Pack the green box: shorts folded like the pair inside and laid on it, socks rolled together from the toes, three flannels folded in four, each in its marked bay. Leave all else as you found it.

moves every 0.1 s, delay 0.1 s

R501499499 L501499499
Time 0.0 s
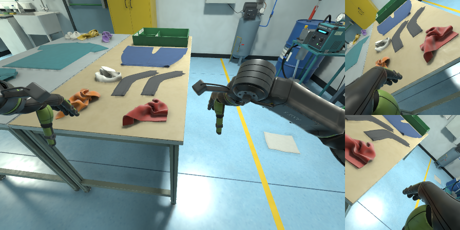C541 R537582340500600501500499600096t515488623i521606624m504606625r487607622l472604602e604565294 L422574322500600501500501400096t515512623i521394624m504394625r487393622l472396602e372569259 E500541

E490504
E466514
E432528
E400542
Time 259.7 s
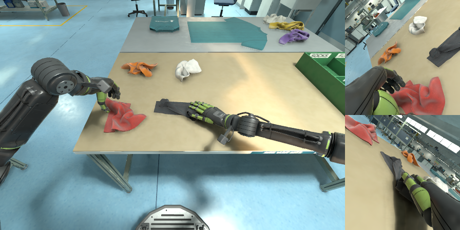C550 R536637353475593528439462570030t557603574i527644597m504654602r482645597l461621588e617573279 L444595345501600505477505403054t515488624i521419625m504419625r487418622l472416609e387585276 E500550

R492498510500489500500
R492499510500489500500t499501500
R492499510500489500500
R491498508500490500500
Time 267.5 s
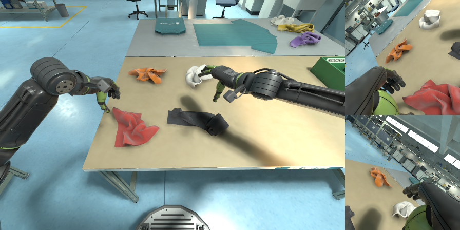C550 R538593364476589539455454577096t515488623i521606624m504607625r487607621l471604602e620553280 L444595345501600505477505403054t515488624i521419625m504419625r487418622l472416609e387585276 E500550

R520514471487499490500e508516485
R517512469488496491500e507511486
R514509469488494492500e507511486
R512506470489493493500e505509488
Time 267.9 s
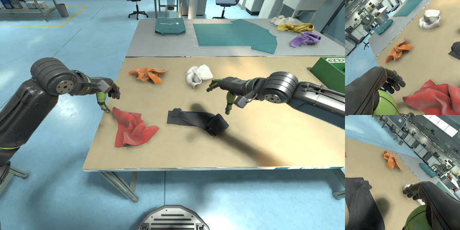C550 R547600351488597521449476582096t515488623i521606624m504607625r487607621l471604602e624559273 L444595345501600505477505403054t515488624i521419625m504419625r487418622l472416609e387585276 E500550

R509504474491493494500e504505491
R506502480494493496500e503504493
R504501486496495498500e502503495
R502500492e500502498
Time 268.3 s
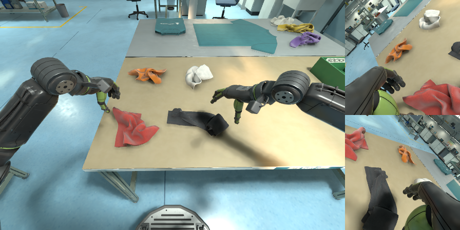C550 R551602341494599509439490579096t515488623i521606624m504607625r487607621l471604602e626562268 L444595345501600505477505403054t515488624i521419625m504419625r487418622l472416609e387585276 E500550

hold
hold
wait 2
R500502499t500503501i500497501m500497500r500497500l501498501
R501505498501500501500t500506502i500492503m500498501r500494500l501496502
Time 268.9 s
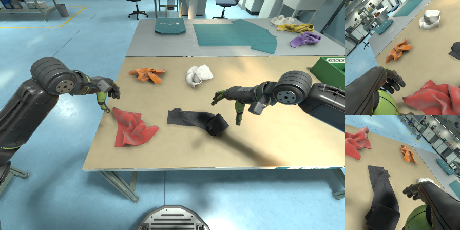C550 R551602340494600507439491578096t515488623i521606624m504607625r487607621l471604602e626563268 L444595345501600505477505403054t515488624i521419625m504419625r487418622l472416609e387585276 E500550

R501506498t500504501i500495501m500495500l500497502
R501506498502501501500t500505501i500494501m500498500r500494500l500496502
R501506499502501501500t500517503i500490501m500494500l500497502
R501506499502500501500t500504500i500496500m500495500r500494500l500499501
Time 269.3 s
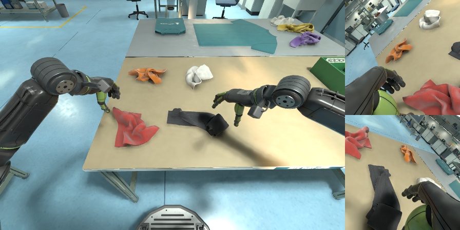C550 R551605340493599509439489578092t515493625i521599626m504602625r487601621l472601604e627564266 L444595345501600505477505403054t515488624i521419625m504419625r487418622l472416609e387585276 E500550

R500506499502500501500t500501499i500498499m500495500
R500506498i500500499m500495500r500495500l500497501
R500506498501501501500t500500499i500498500m500495500l500495502
R500506498502501502500t500503500i500495500m500495500r500495500l500495502
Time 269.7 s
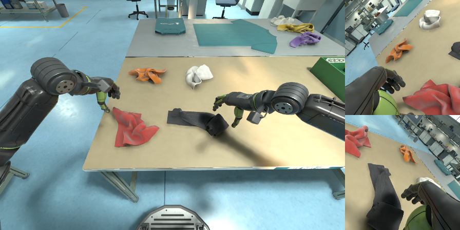C550 R552608339492599511440486578080t515499625i521593625m504596625r487594621l472597606e627565264 L444595345501600505477505403054t515488624i521419625m504419625r487418622l472416609e387585276 E500550

R501506498t500504500m500495500r500496500l500497501
R501506498501500501500t500504500i500497500m500495500r500495500l500497501
R500506499502500501500t500504500i500496500m500495500r500496500
R500506499502501501500t499504500i500496500m500495500r500495500l499498500
